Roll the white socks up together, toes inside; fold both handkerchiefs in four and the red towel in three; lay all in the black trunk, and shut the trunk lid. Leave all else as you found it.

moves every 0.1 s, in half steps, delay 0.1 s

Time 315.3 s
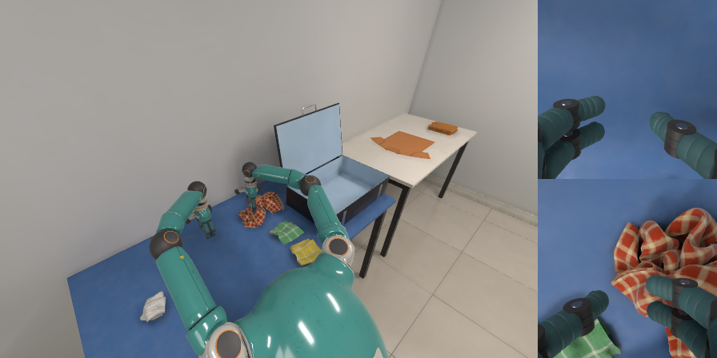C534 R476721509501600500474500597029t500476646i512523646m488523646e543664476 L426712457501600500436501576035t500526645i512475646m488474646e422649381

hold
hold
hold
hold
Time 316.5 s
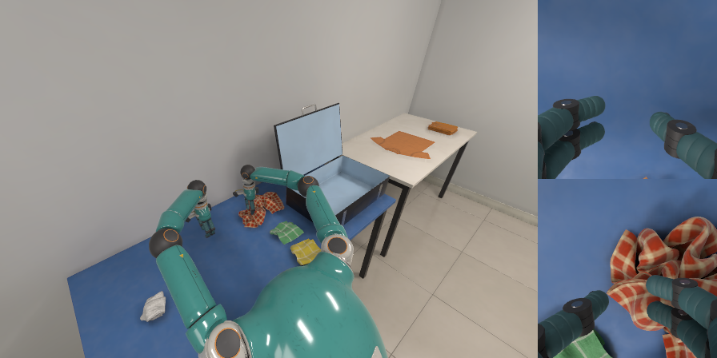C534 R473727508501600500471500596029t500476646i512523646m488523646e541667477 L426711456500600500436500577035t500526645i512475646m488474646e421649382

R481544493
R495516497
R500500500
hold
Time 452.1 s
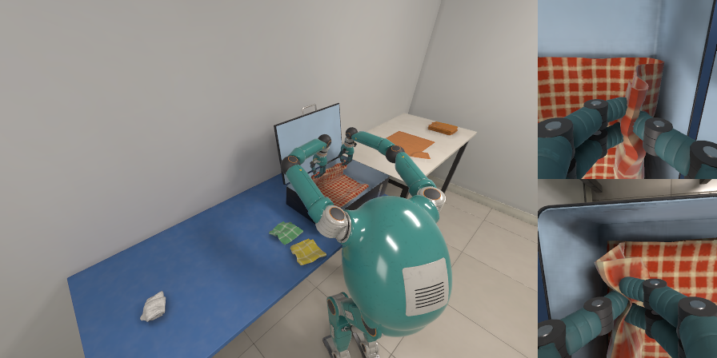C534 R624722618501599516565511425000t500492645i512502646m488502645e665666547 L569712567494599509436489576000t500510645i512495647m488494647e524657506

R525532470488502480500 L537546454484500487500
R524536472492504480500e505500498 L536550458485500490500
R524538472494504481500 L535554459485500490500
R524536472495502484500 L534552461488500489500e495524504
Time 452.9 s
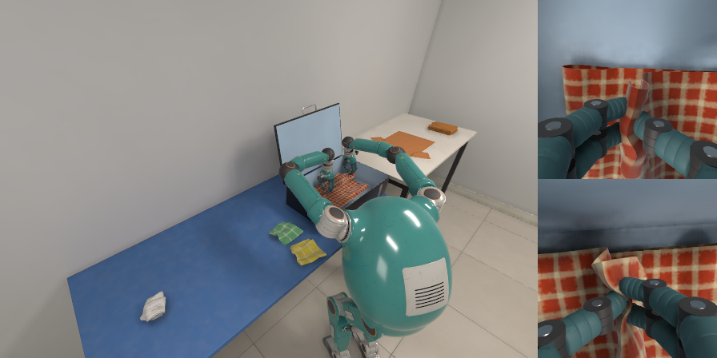C534 R633734608523597506562490422000t500492645i512502646m488502645e666668547 L582729552507599492436510576000t500510645i512495647m488494648e522666507

hold
hold
R509506491497500494500 L512514486494500495500
R517512480490502488500 L523528474488500489500
R520516474490504486500 L528534467486500488500
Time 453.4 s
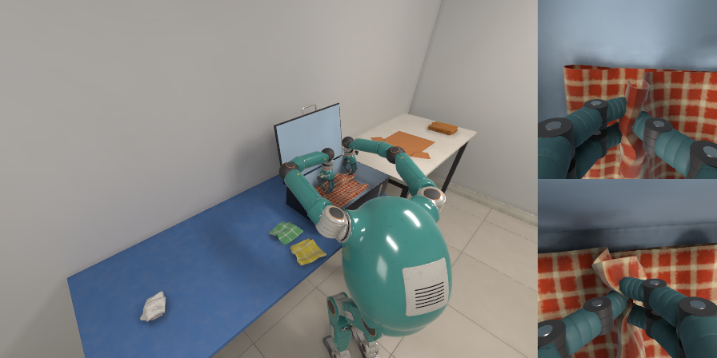C534 R634734607525597505562488422000t500492645i512502646m488502645e666668547 L582730551508599491436512576000t500510645i512495647m488494648e522667508

R520516474491504486500 L526532468488500489500
R518518478493504487500 L523532474489500492500
R515520485494504490500 L515534481492500494500
R506524492495502493500 L508534489496500495500
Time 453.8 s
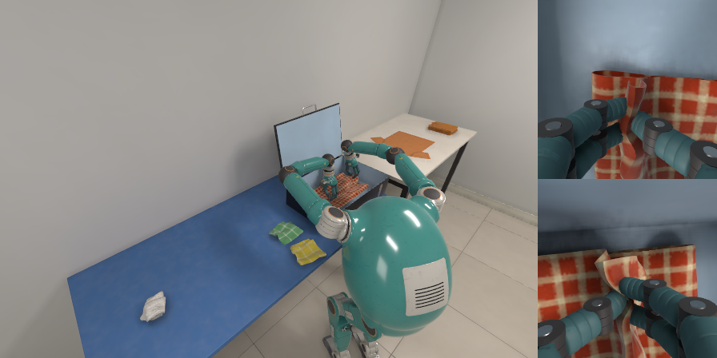C534 R638737602534594498558477422000t500492645i512501645m488502645e666669548 L588737544516597482437524574000t500510645i512495647m488494648e521673508

R503528499 L503534495496500498500
R501528503 L500534500
R501526503 L499532502
R499516502 L497520501
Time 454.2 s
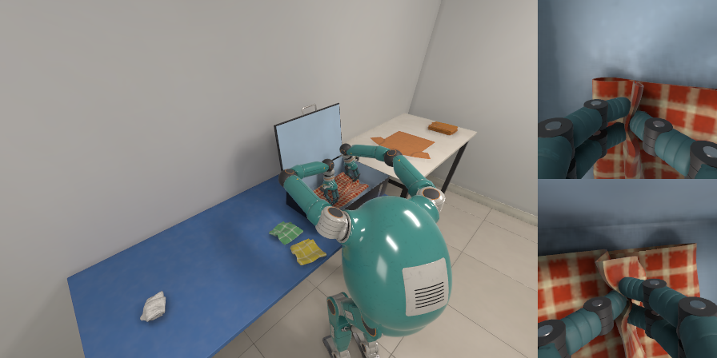C534 R639743601537593495557473422000t500492645i512501645m488502645e664673548 L589744543518596479438527573000t500510645i512495647m488494648e522677509

R500506500 L497506501
hold
hold
Rt500531479i500477486m500477487 Lt500467479
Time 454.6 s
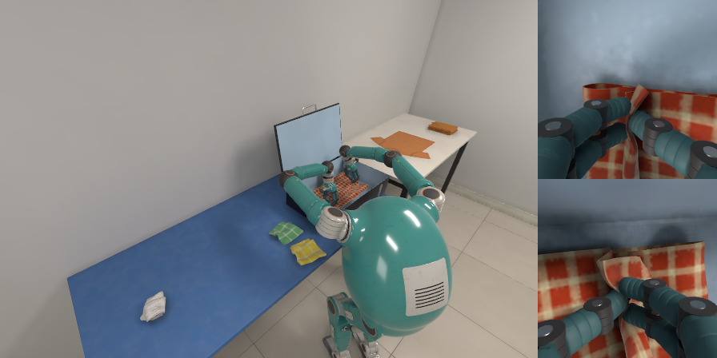C534 R639745601537593495557473422000t500492645i512501645m488502645e664674548 L589746543518596479438527573000t500510645i512495647m488494648e522679509

Rt500522486i500486491m500486492 Lt500476486i500517490m500519489
Rt500504496i500503498m500503498 Lt500495496i500500497m500501496
Rt500490500i500516501m500515501 Lt500509500i500488500m500489499
Rt500487501i500518502m500517502 Lt500512501i500486500m500487500
Rt500487502i500515502m500515502 Lt500512502i500487501m500487501
Rt500494501i500506501m500506501 Lt500505500i500494500m500494500
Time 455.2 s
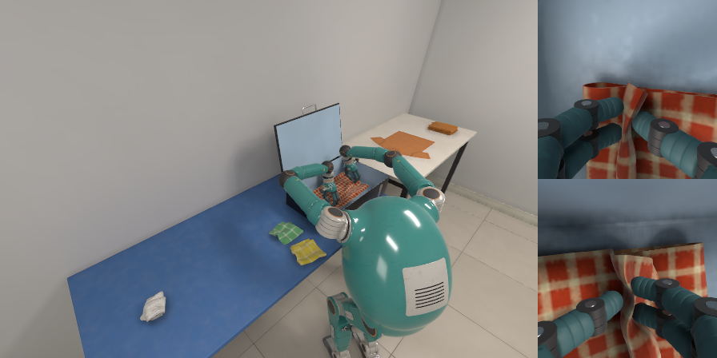C534 R639745601537593495557473422017t500482645i512516646m488516646e664674548 L589746543518596479438527573016t500518645i512484646m488484647e522678509

Rt500499500 Lt500501500i500499500
Rt500501500m500499500
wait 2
R505500496502500501500t500498500i500501500m500502500 L505500494502500501500t500502500i500498500m500498500
R509498491504500502500 L510498489504500502500
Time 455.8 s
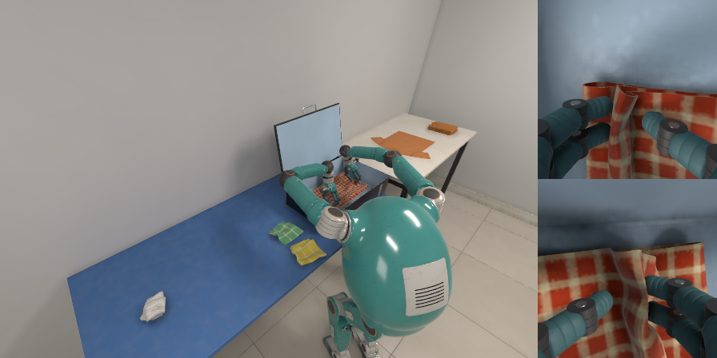C534 R639745601537593495557473422022t500480645i512519647m488519646e664674548 L589746543518596479438527573022t500520645i512481646m488481646e522678509

R511496488503498504500 L511498488504500502500m500499500
R511498488503498504500i500501500 L509498487504500502500
R506500492 L506498492
hold
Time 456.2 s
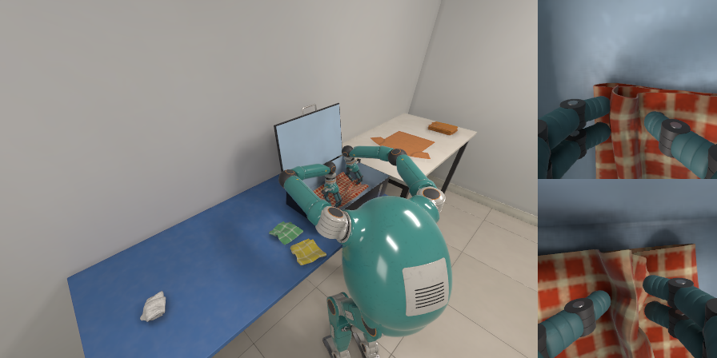C534 R641745599535594498558477422026t500478645i512521647m488521646e671671548 L591746540516597482437524574026t500522645i512479646m488479646e522677509

hold
hold
R502496501510496507500t500502500i500498500m500499500 L500496500511500510500t500498500i500502500m500501500
R502494501520492517500t500508497i500493497m500494498 L500492500522500518500t500491497i500507498m500507498
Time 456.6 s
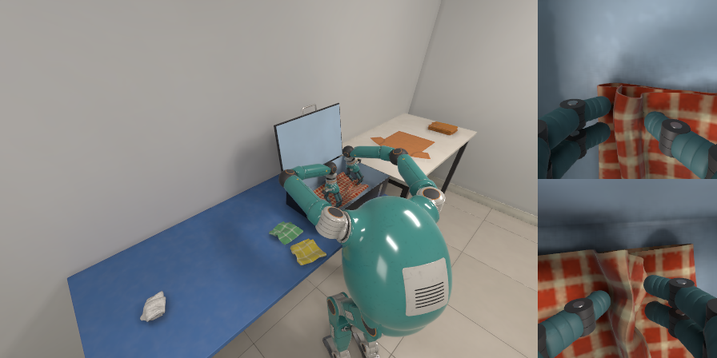C534 R641745599533594501559480422026t500478645i512521647m488521646e673670548 L591746541514598484437521575025t500522645i512479646m488479646e522676509

R501492503523492521500t500502499i500497499m500498499 L500492500525500522500t500496499i500503499m500503499
R495494504521494520500t500508497i500493498m500493498 L499494502521500520500t500490497i500508498m500508498
R491496509519494516500t500500501i500500501m500500501 L495498504519500516500t500503501i500498501m500498501
R490498511518494514500t500506499i500496499m500496499 L495500506518500514500t500505502
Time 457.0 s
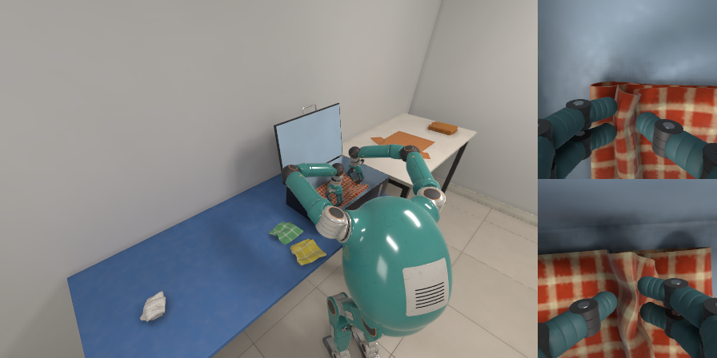C534 R640743600519597518565501424013t500485643i512515645m488516645e685665546 L591744541499600501435499576012t500514643i512485645m488485645e525670510

R489502512514494512500t500495502i500504501m500503501 L494502508514500512500t500506502
R488504514511496510500t500495502i500504501m500503501 L494504508511500510500
R488510514506498505500 L491508509508500506500
R491510513505498503500 L491510509504500505500
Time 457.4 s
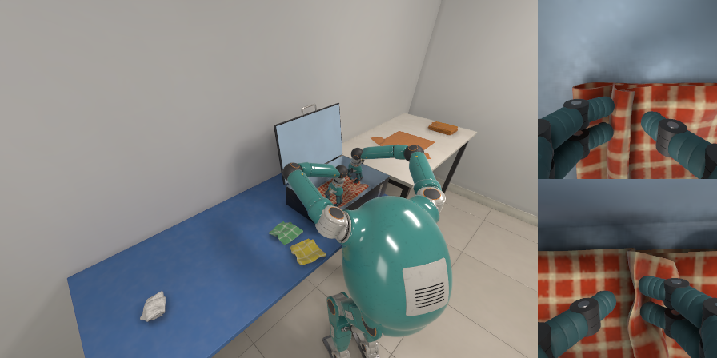C534 R637744603512596526566512426019t500481645i512517646m488518646e688665546 L589745543492599509436488576021t500520645i512482646m488481646e527669510

R494508508
L499502502
hold
hold
R499504502 L497504505
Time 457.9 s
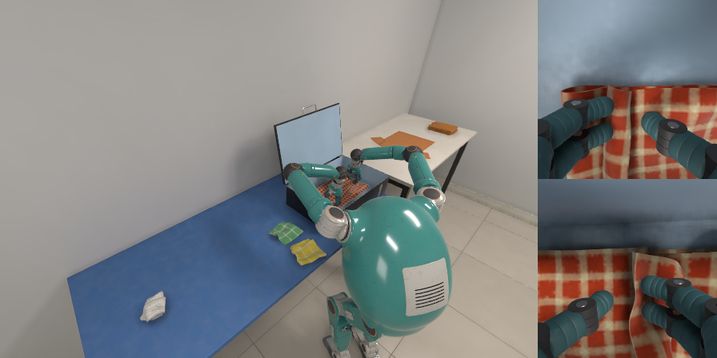C534 R636745604511596527567513427021t500480645i512518646m488519646e687666546 L588746544491599510436486576021t500520645i512482646m488481646e527669511

R500506500 L494506508
R505506494 L496506503
R511502488 L502502496
R513500484 L506500492
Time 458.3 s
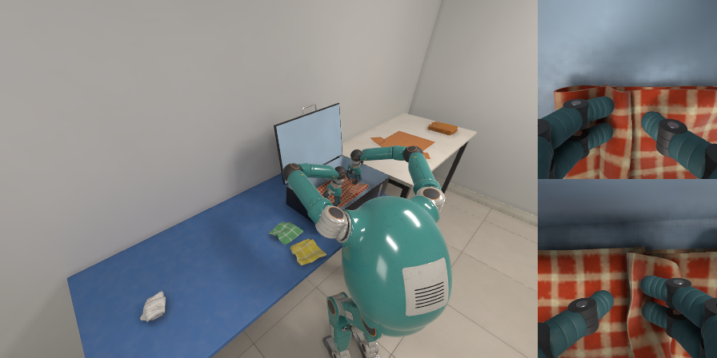C534 R637746603511596527567513427021t500480645i512518646m488519646e689666546 L588747545491599510436486576021t500520645i512482646m488481646e527670511

R513500484 L508500493
R515500485 L506500492e506490501
R512500486 L505500494e506490501
R507498490 Le502500501
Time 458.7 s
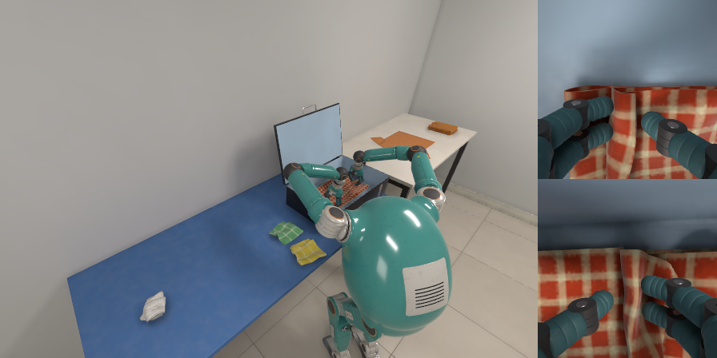C534 R640746600511595528567514427021t500480645i512518646m488519646e693665545 L589747543491599510436486576021t500520645i512482646m488481646e528668511

hold
R500500500 L500500500
hold
hold
R497502505498500499500 L502498496499500497500
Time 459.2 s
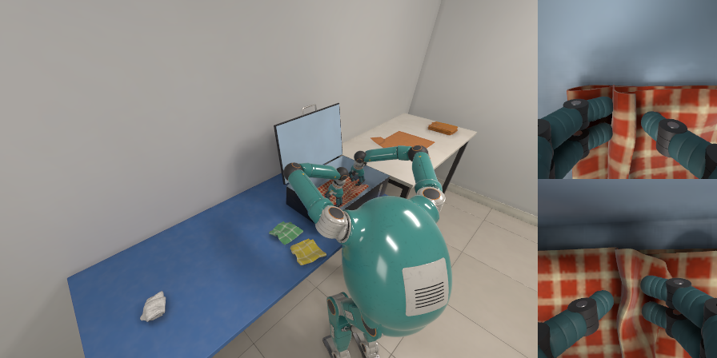C534 R641746599511596528567514427021t500480645i512518646m488519646e693665545 L589747543491599510436486576021t500520645i512482646m488481646e528669511

R494502508495502497500 L503498495497500496500
R492504507 L505498494496500498500
R495504504 L505498494496500498500
R504504497498500499500 L509498491
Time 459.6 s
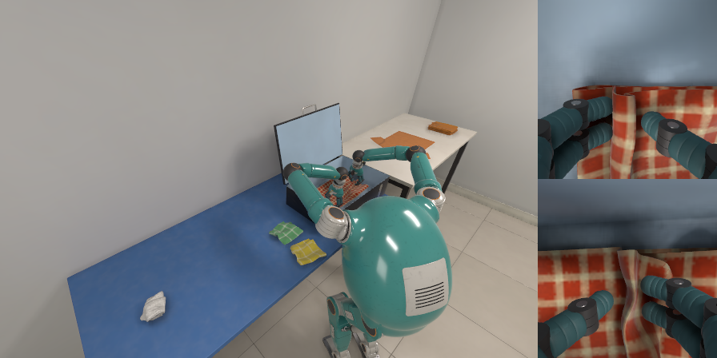C534 R639746600512596525566511426021t500480645i512518646m488519646e690666545 L590747542493599509436488576021t500520645i512482646m488481646e527669511

R510500489 L508500489
R512500486 L508502489498500499500
R511500488499500497500e510488494 L510502489
R511500488 L510502489
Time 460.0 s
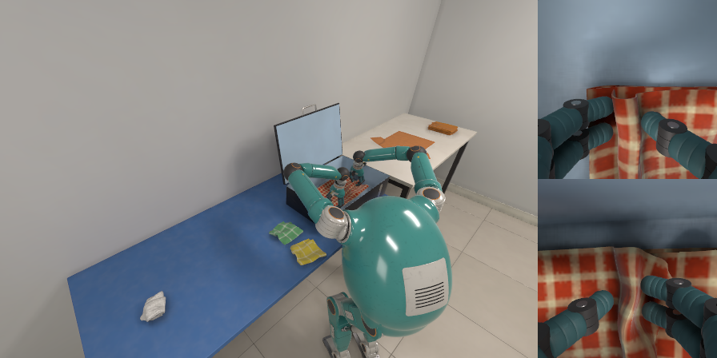C534 R641747598513596524566510426021t500480645i512518646m488519646e692666545 L592747540493599508436490576021t500520645i512482646m488481646e528669511

R512500486 L507500490
R514502487 L507502490499500497500
R511500488 L509500491
R506500492498502499500 L505500494
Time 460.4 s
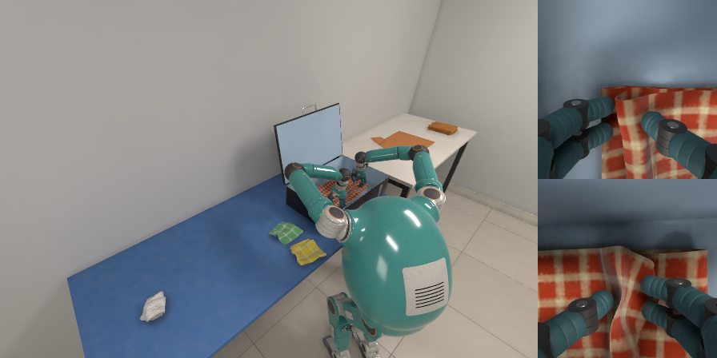C534 R644747596514596524566509426021t500480645i512518646m488519646e694664544 L594747538494600507436491576021t500520645i512482646m488481646e529669511

hold
hold
R498484499t500498500i500503500m500502500 L496484503498500499500t500502500i500497500m500498500
R499466502498500499500 L495468504
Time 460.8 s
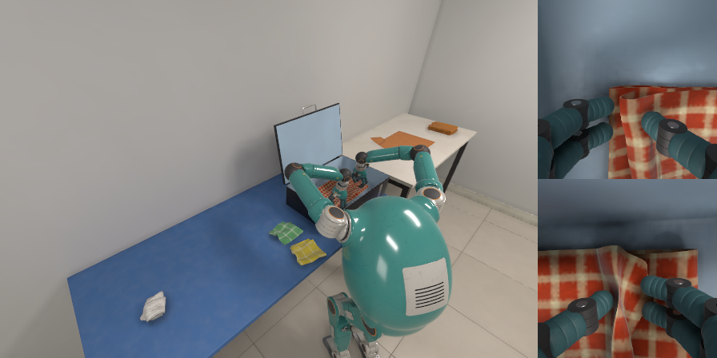C534 R644747595514596523566508425022t500480645i512519646m488519646e695664544 L594747537495600507436492576021t500520645i512481646m488481646e529669511

R499456502i500502500 L495462506498500499500i500498500
R499458502496500498500 L495464506496500498500
R499458502496502498500 L494460508496500498500
R497456501497502496500 L493458510496500498500
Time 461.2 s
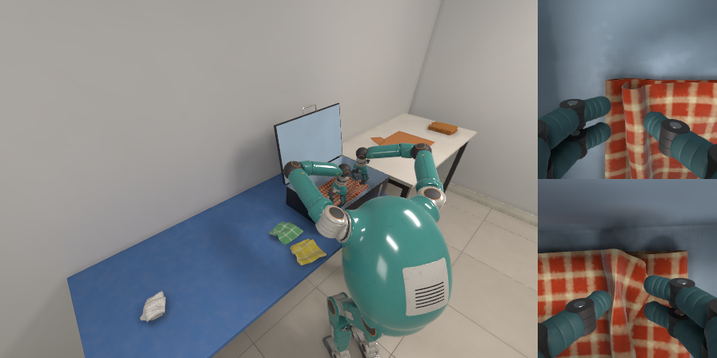C534 R644739595515596522566507425025t500478645i512521646m488521646e695661543 L594740538496600505436493576025t500522645i512479646m488480646e527666510

R498452499497502496500 L491454513497500496500
R499448502496502495500 L488450514496500495500
R499446502496502495500 L485446517496500495500
R498450499495502497500 L485448517495500497500
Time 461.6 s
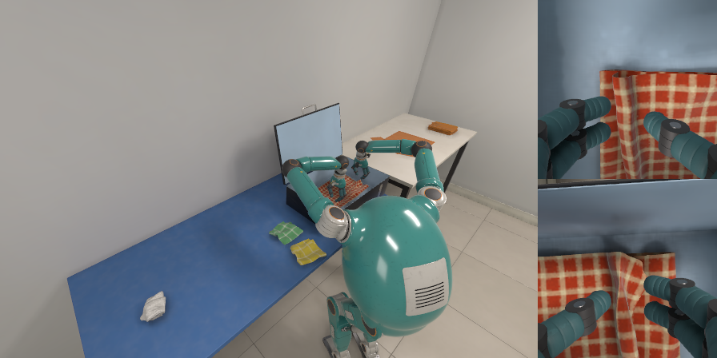C534 R644728595518597519565503424026t500478645i512521646m488521646e694657542 L591730540498600502435497576025t500522645i512479646m488479646e525662508

R500466500496500498500e491482495 L490468511496500498500
L498490504e499492497
Le501492498
hold
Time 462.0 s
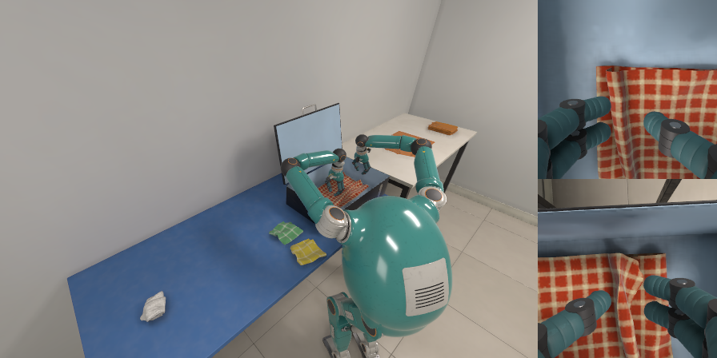C534 R644721595519597517565500424026t500478645i512521646m488521646e692654542 L589723543500600500435500576025t500522645i512479646m488479646e524660507

hold
hold
hold
R492524498495500504500t500498500i500502500m500502500
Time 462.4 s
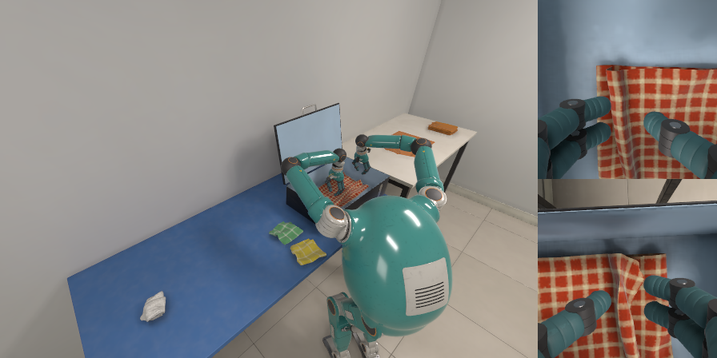C534 R644721595519597517565500424026t500478645i512521646m488521646e692653542 L590723543500600500436500576025t500522645i512479646m488479646e524659507

R486548497494500508500
R483560498491500509500t500498500
R481558497490500511500
R484552496493500510500
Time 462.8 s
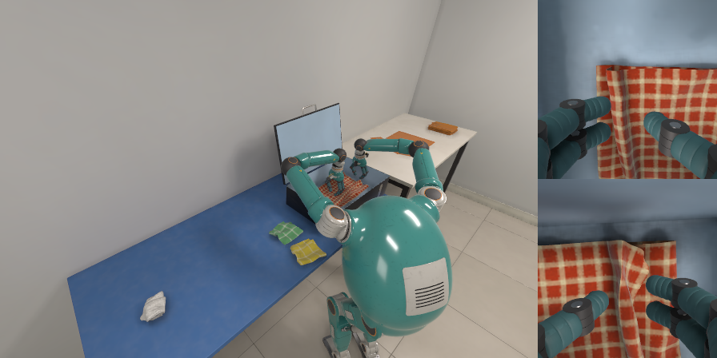C534 R641731594514598511565499424029t500476646i512523646m488522646e691658543 L590723543500600500436500576025t500522645i512479646m488479646e524659507

R490548497496500507500
R494542499497500505500
R496538500
R497534501
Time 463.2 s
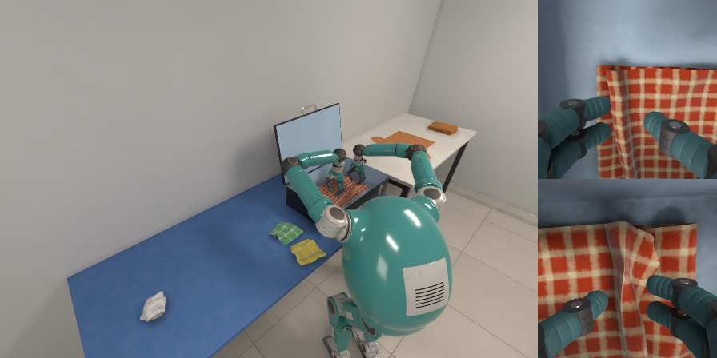C534 R639742594509599508565500424030t500476646i512523646m488523646e690665545 L590723543500600500436500576025t500522645i512479646m488479646e524659507

R500532500
R500518500
hold
R500500500
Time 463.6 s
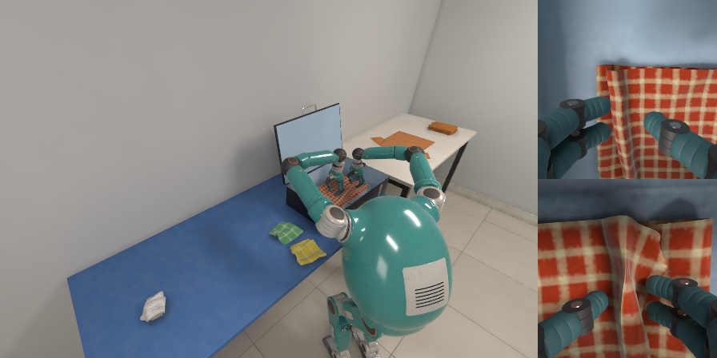C534 R638746594509599508565500424030t500476646i512523646m488523646e690667546 L590723543500600500436500576025t500522645i512479646m488479646e524659507

hold
Rt500504500i500496500m500496500
Rt500505500
Rt500505500i500495500m500495500
Rt500505500i500495500m500495500
Rt500505500i500495500m500495500
